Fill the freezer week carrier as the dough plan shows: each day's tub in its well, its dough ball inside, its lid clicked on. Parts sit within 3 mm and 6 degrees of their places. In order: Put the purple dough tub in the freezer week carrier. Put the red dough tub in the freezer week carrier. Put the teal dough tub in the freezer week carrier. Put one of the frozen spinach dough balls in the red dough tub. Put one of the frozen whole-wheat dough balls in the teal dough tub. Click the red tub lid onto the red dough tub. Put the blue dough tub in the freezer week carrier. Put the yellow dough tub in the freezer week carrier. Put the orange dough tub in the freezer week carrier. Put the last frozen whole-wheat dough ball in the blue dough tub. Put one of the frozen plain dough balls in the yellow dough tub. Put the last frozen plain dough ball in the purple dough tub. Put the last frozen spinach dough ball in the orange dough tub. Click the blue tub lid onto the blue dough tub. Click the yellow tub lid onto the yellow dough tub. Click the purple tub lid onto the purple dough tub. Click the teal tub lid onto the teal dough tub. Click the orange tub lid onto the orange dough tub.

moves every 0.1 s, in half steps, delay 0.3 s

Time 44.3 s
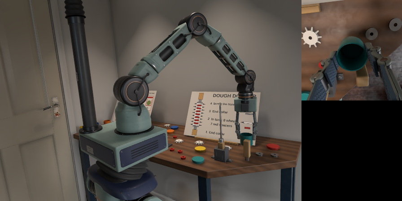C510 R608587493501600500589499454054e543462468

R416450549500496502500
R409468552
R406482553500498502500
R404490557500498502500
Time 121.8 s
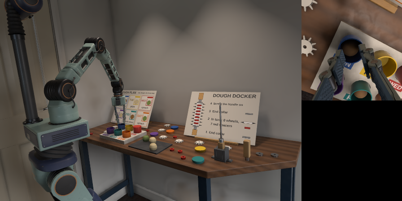C510 R438597621500600500600500503039e423466559

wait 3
R496500499500500500460
R492500500500500500460
R494500501500500500460
R498502502500500500460
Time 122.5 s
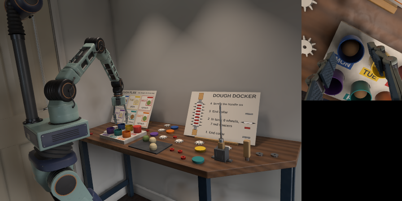C510 R438597621500600500600500503066e423466559

R500514500
R500526500
R500528500
R502520500
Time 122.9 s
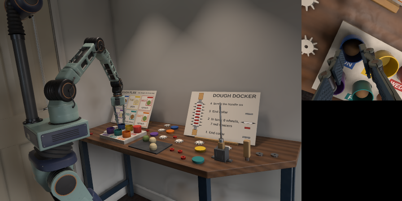C510 R437597621500600500600500503026e423466559

R504510501
R506508499
R506506499
R504504499
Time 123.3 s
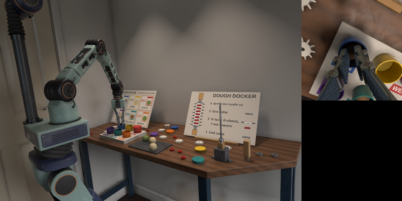C510 R437601621500600500600500503013e423469561

R502494498
R500482498
R500474500
R502474500500500500540
